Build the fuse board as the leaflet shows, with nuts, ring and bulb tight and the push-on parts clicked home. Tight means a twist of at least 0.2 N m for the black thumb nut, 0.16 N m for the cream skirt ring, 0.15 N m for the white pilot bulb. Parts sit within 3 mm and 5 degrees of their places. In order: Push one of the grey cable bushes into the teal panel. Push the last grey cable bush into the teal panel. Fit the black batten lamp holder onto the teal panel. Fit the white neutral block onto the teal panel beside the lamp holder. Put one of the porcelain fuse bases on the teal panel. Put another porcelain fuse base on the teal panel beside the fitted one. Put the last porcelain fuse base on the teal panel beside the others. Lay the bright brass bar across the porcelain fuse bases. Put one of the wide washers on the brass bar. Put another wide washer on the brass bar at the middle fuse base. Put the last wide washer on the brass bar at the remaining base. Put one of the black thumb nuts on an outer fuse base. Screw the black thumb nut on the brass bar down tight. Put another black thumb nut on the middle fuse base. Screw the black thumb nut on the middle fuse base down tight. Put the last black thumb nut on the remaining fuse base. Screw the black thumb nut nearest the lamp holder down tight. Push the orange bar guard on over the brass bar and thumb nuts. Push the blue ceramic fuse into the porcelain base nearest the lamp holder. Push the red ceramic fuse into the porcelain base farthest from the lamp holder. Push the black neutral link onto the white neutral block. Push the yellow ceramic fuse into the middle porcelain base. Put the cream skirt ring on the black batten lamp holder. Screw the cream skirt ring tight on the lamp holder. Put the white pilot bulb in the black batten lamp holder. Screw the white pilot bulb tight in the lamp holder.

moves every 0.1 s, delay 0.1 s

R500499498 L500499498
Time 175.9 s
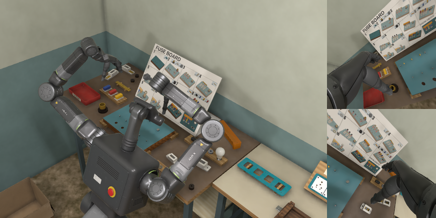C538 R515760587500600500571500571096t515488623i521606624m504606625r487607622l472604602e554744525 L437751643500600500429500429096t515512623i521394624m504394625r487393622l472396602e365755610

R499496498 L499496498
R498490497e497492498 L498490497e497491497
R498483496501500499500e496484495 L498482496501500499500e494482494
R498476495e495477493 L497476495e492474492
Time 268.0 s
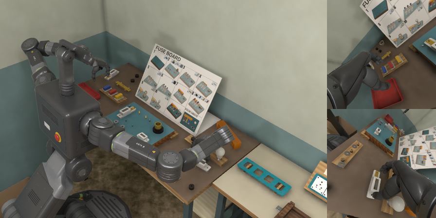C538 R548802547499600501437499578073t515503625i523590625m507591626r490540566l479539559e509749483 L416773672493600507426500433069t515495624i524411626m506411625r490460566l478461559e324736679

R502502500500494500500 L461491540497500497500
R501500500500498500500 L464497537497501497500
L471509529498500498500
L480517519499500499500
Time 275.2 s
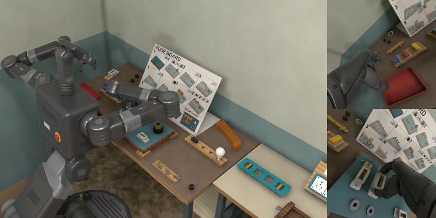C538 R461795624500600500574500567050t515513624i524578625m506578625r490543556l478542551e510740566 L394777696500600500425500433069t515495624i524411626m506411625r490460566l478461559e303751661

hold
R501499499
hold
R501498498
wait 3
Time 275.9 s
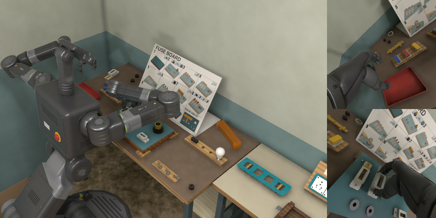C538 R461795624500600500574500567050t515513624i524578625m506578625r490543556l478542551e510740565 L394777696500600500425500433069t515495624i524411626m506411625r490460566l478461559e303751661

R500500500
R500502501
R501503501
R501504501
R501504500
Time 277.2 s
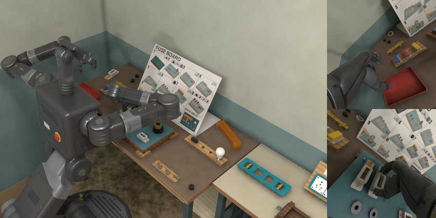C538 R461801625500600500574500567050t515513624i524578625m506578625r490543556l478542551e510744566 L394777696500600500425500433069t515495624i524411626m506411625r490460566l478461559e303751661

R500504499
R501504499
hold
hold
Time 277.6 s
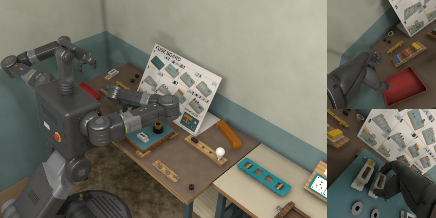C538 R462803625500600500574500568050t515513624i524578625m506578625r490543556l478542551e510746566 L394777696500600500425500433069t515495624i524411626m506411625r490460566l478461559e303751661

Rt501526495m500488497
R500500499t500513499i499494500m500494499
R500500499500501500500t500499500i500501500m499500500
R500500499500500500500m500501500
R500500499500499500500t500499500i500502500m500502500
Rt500499500i500502500m500502500
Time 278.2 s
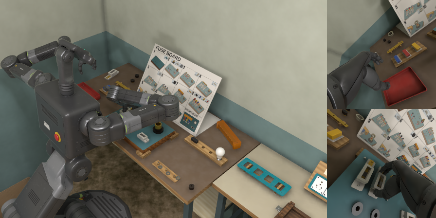C538 R461803625500600500574500567054t515511624i524580625m506580625r490543556l478542551e510746566 L394777696500600500425500433069t515495624i524411626m506411625r490460566l478461559e303751661

Rt500497500i500503500m500503500
R501499499t500493500i500508500m500507500r500499502l500499501
Rt500495500i500506500r500498506l501498505
Ri500504500r500498504l500498504
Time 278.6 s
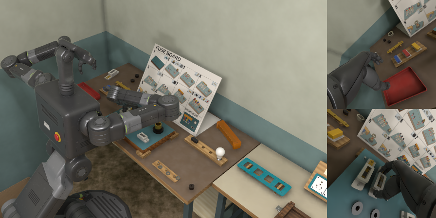C538 R462803625500600500574500568062t515507624i524584625m506584625r490543556l478542551e510746566 L394777696500600500425500433069t515495624i524411626m506411625r490460566l478461559e303751661

R500497499r500498506l501498504 L501499500t500502500i500498500m500498500
R500488499m500501500r500499505l501499504 L505502508500499500500
R500477499e500484500 L510505517500498500500
R502466498r500500502l500500503e500477498 L516509528500496500500
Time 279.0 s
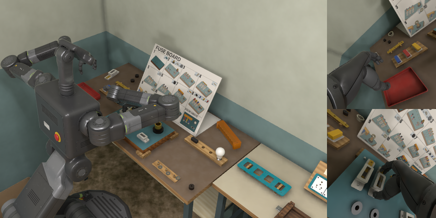C538 R461801625500600500574500568068t515505624i524588625m506588625r490540563l479539557e510745566 L395777697500600500426500433072t515496624i524410626m506410625r490460566l478461559e303750662

R503460497t500501500r500500501e502476495 L520511537500495500500
R505458494r500500501e503475491 L522513543501494500500
R508459490e502467486 L524514546501494500500
R514462483e505463475 L524514545501494499500
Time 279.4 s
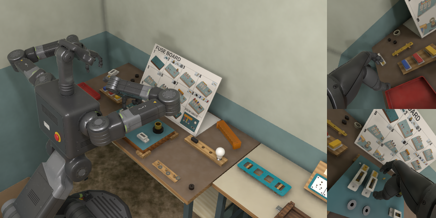C538 R462786624500600500574500568068t515505624i524588625m506588625r490540566l479539560e511735564 L402782712499600499430499428073t515497624i524409626m506410625r490460566l478461559e311745670

R519466476 L524514545501494499500
R526477468 L524514545501494500500
R532488461 L524514545501494500500
R536497457 L523517544501494500500
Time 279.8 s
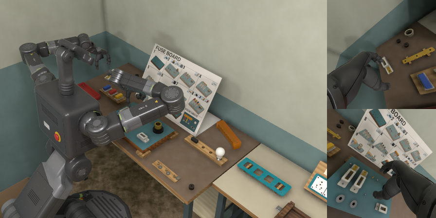C538 R470773615500600500574500568068t515505624i524588625m506588625r490540566l479539560e515725549 L412788731500600499436499423073t515497624i524409626m506410625r490460566l478461559e325740680

R537500456e511510431 L521520541501494499500
R537502455500501500500e505511426 L516524532501496499500
R537502455 L510525520501497499500
R537502455 L504523510
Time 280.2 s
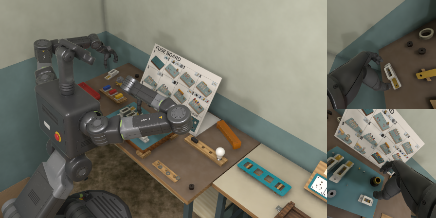C538 R485773597500600501574500567068t515505624i524588625m506588625r490540566l479539560e520729520 L421797747500600499442499419073t515497624i524409626m506409625r490460566l478461559e340739686

R538501455 L502517503
R538502454 L500509499501500500500
R537503454 Le501497500
R537503454
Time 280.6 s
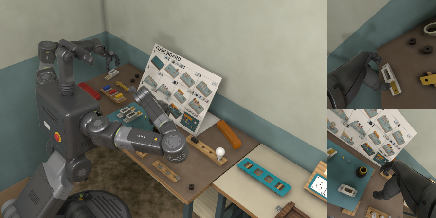C538 R500774579500600500574500567068t515505624i524588625m506588625r490540566l479539560e512737489 L422805750500600499443499418073t515497624i524409626m506409625r490460566l478461559e344742687

R537502455500501499500
R537502455
R537502456
R535502457
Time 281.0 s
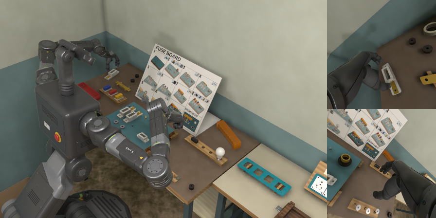C538 R515775560500600501575499567068t515505624i524588625m506588625r490540566l479539560e496743466 L422805750500600499443500418073t515497624i524409626m506409625r490460566l478461559e344741687

R532502462
R524501471
R516501481e490505494
R508500491
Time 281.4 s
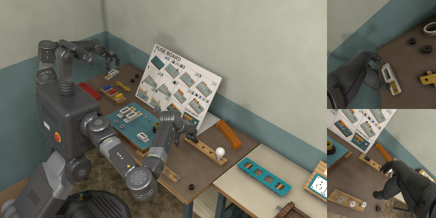C538 R528776544500600501575499567068t515505624i524588625m506588625r490540566l479539560e483745456 L422805750500600500443500418073t515497624i524409626m506409625r490460566l478461559e344741687

hold
hold
hold
hold
hold
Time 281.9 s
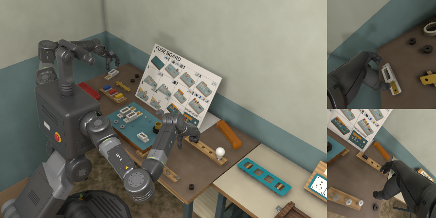C538 R530776542501600500575499567068t515505624i524588625m506588625r490540566l479539560e482746455 L422805750500600500443500418073t515497624i524409626m506409625r490460566l478461559e344741687

R499499501
hold
hold
hold
L500508499
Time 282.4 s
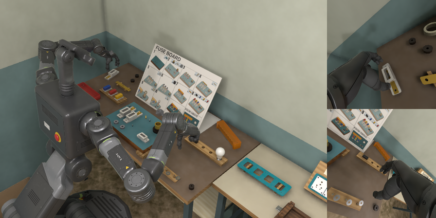C538 R530776542501600500575499567068t515505624i524588625m506588625r490540566l479539560e482746455 L422805750500600500443500418073t515497624i524409626m506409625r490460566l478461559e344741687

L499517497501500500500
L499520498
L499516499t500497500i500502500m500503500
L500509500500501500500t500495500i500504500m500505500
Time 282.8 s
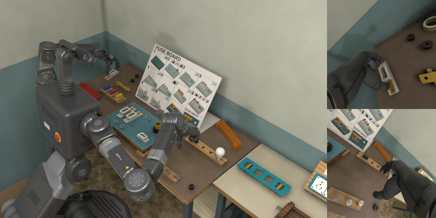C538 R530776542501600500575499567068t515505624i524588625m506588625r490540566l479539560e482746455 L422811749500600500443500418073t515497624i524409626m506410625r490460566l478461559e344743687

Lt500495500i500504500m500505500
Lt500495500i500504500m500505500
L500499499500499500500t500495500i500505500m500505500
Lt500496500i500505500m500505500
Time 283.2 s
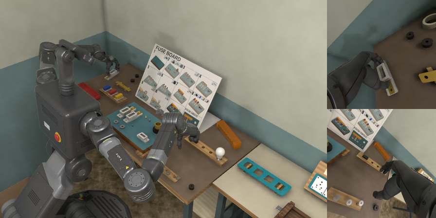C538 R530776542501600500575499567068t515505624i524588625m506588625r490540566l479539560e482746455 L422813749500600500442500418061t515491624i524414626m506416625r490460566l478461559e344743687

Lt500496500i500505500m500505500
Lt500496500i500505500m500500499
Lt500501500i500505500m500499500
Lt500495500i499502500m500504500
Lt500485498i499506499m500509499r500500497l501499498
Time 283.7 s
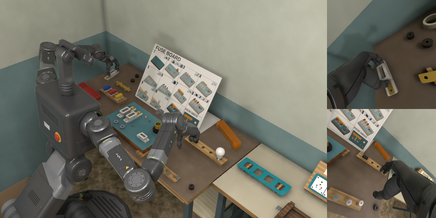C538 R530776542501600500575499567068t515505624i524588625m506588625r490540566l479539560e482746455 L422813749500600500443500418054t515488624i524420626m506418625r490460566l478461559e344743687

Lt501475495i499511498m500512497
Lt502473495i499512498m500512497r500500497l501499497
L499497500t502473494i499514498m500514496r500500497
L500487500t502473495r500500497l500500498
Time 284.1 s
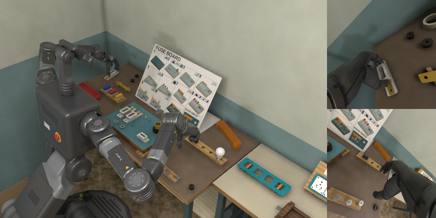C538 R530776542501600500575499567068t515505624i524588625m506588625r490540566l479539560e482746455 L422813749500600500443500418051t515486624i524421625m506421625r490460563l479460557e344743687

L501475498500502500500r500500497l500500498
L503465493500505500500m499514497r500500497l500500498
L504462486500510500500
L509466476500517500500r500499497l500499498
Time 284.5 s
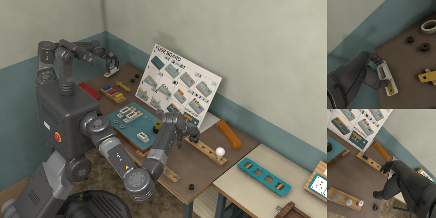C538 R530776542501600500575499567068t515505624i524588625m506588625r490540566l479539560e482746455 L422805748500600500441500420050t515486624i524421625m507421625r490460560l479460554e342741687

L512475466500524500500e489492496
L516485456500531500500
L519491450500536500500r500499499l500499498
L520495446499539500500
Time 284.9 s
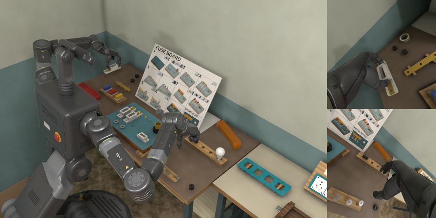C538 R530776542501600500575499567068t515505624i524588625m506588625r490540566l479539560e482746455 L427794735500600501418501442050t515486624i524421625m506421625r490459557l478459552e338739685

L521495445499539500500
L521495445499539500500r499499499
L521495445499539500500
L520495446499540500500e519498506
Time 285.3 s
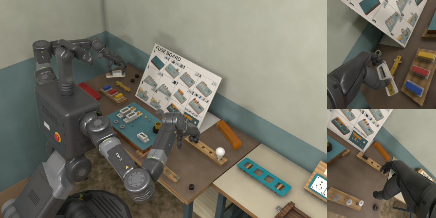C538 R530776542501600500575499567068t515505624i524588625m506588625r490540566l479539560e482746455 L435792713500600501400500494050t515486624i524421625m506421625r490458556l478458551e339740686

L520495446500540500500e525496507
L520495446500539500500
L521495444499539500500
L520495445499539501500
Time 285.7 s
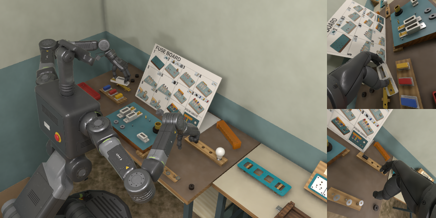C538 R530776542501600500575499567068t515505624i524588625m506588625r490540566l479539560e482746455 L443790690500600501412500548050t515486624i524421625m506421625r490458556l478458551e348739688

L521494445499540501500e547499505
L520495446499539500500e549497502
L520495447499538500500e552498499
R499499500 L520494446500539500500e555499495
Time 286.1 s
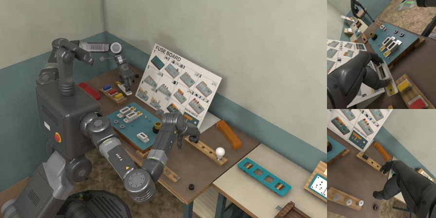C538 R530777542500600500575499567068t515505624i524588625m506588625r490540566l479539560e482746455 L451789668500600501452499588050t515486624i524421625m506421625r490458556l478458551e366739690

L520495445500539500500e560498490
L519494446500539500500e560498485
L519495446499539500500e563498479
L519495446500538500500e565498472
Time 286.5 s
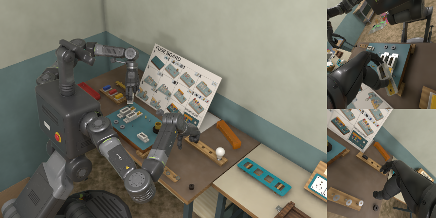C538 R530777542501600500575499567068t515505624i524588625m506588625r490540566l479539560e482746455 L459787645500600501506499600050t515486624i524421625m506421625r490458556l478458551e390738686

L519494447500538500500e562497466
L516498452500535500500e555499464
L514504457500531500500e547502464
L510513470500522500500
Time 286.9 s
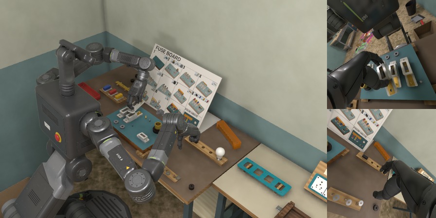C538 R530777542500600500575499567068t515505624i524588625m506588625r490540566l479539560e482746455 L466785626500600500551500586050t515486624i524421625m506421625r490458556l478458551e415737673

L506519481500513500500
L502520492500506499500
L499518498
L498510501
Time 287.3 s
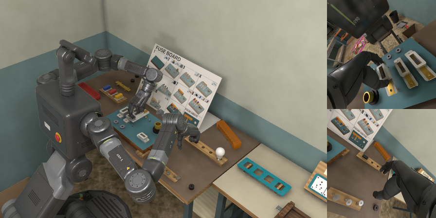C538 R530777542500600500575499567068t515505624i524588625m506588625r490540566l479539560e482746455 L471793614500600500574500568050t515486624i524421625m506421625r490458556l478458551e425742664

hold
L499498500500500500500
hold
hold
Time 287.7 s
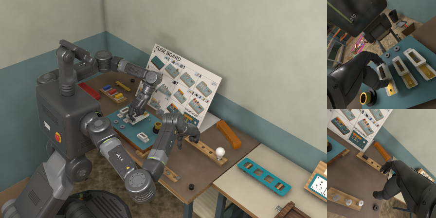C538 R530777542500600500575499567068t515505624i524588625m506588625r490540566l479539560e482746455 L470796614500600500574500567050t515486624i524421625m506421625r490458556l478458551e424743664

hold
hold
hold
L499499500
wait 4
L498498500
hold
hold
hold
L498500501
L498502502
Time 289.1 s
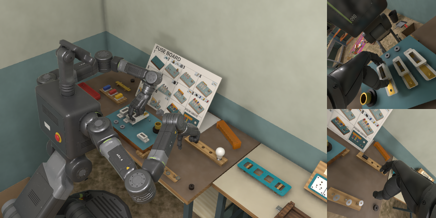C538 R530777542500600500575499567068t515505624i524588625m506588625r490540566l479539560e482746455 L470795614500600500574500567050t515486624i524421625m506421625r490458556l478458551e424743664

L498504502
L498504502
L499504501
L499504500
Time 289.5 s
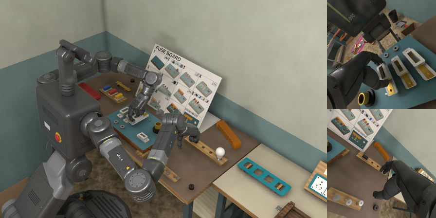C538 R530777542500600500575499567068t515505624i524588625m506588625r490540566l479539560e482746455 L470797615500600500574500567050t515486624i524421625m506421625r490458556l478458551e424744665

L499504499e502499498
L499504500
L499504500
L498504500
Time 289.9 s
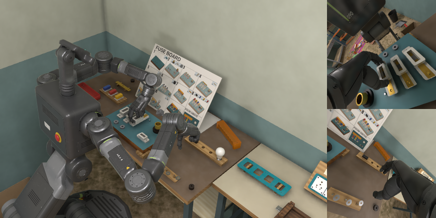C538 R530777542500600501575499567068t515505624i524588625m506588625r490540566l479539560e482746455 L470800615500600500574500567050t515486624i524421625m506421625r490458556l478458551e424745664

L498504500
L499504501
L499505500
L499504500
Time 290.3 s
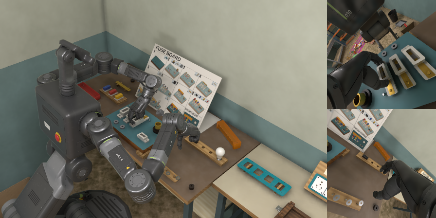C538 R530777542500600500575499567068t515505624i524588625m506588625r490540566l479539560e482746455 L470802615500600500574500567050t515486624i524421625m506421625r490458556l478458551e424746664

L499503500
hold
hold
L499499500500501500500t501479497i499510499m500510498
Lt500493500i500503500m500504500
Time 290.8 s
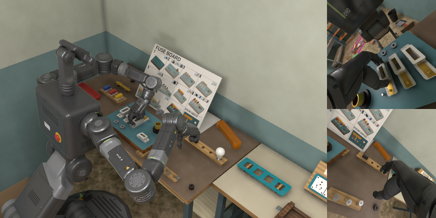C538 R530777542500600500575499567068t515505624i524588625m506588625r490540566l479539560e482746455 L470803615500600500574500567050t515486624i524421625m506421625r490458556l478458551e424747664

Lt500501500i500499500m500499500
Lt500501500i500499500m500499500
L499500501500499500500t500501500i500498500m500498500
Lt500502500i500498500m500498500
Lt500505500i500495500m500494500r500501501l500501501
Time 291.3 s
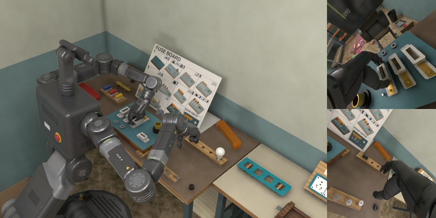C538 R530777542500600500575499567068t515505624i524588625m506588625r490540566l479539560e482746455 L470803615500600500574500567055t516489625i524419625m506419626r490458556l478458551e424747664

Lt500506500i500493500m500493500r501503503
Li500495500r500502506l501502505
Ll501501504
L499492500r500500503l501501506
